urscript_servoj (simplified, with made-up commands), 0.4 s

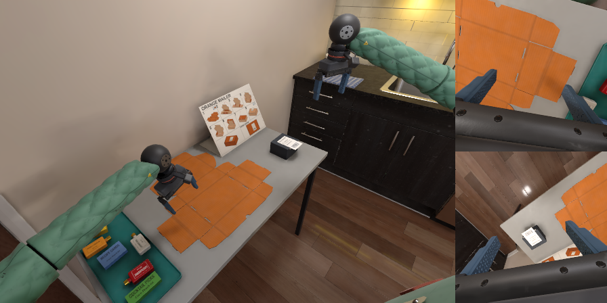R joints 92 55 -65 106 -81 115 -127, 715 -330 456, 0 0 -100, 0 100 0, 110. L joints 82 60 -83 112 -85 79 -102, 715 264 183, -1 -26 -97, -45 86 -23, 110. Torso joints 671. Base. Camera 130 330 816, 73 -31 -61, -41 -91 -4
right: servoj([1.6094, 0.9633, -1.1295, 1.8522, -1.4132, 2.0126, -2.2135])
right: rq_move(0)
left: servoj([1.4320, 1.0422, -1.4564, 1.9621, -1.4748, 1.3848, -1.7717])
left: rq_move(0)
set_torso([0.671])
set_base([0.000, 0.000, 0.0000])

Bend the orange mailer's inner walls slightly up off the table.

right: servoj([1.6082, 0.9640, -1.1300, 1.8531, -1.4139, 2.0115, -2.2136])
left: servoj([1.4212, 1.0421, -1.4647, 1.9566, -1.6047, 1.5052, -1.8268])
set_base([0.000, 0.000, 0.0001])
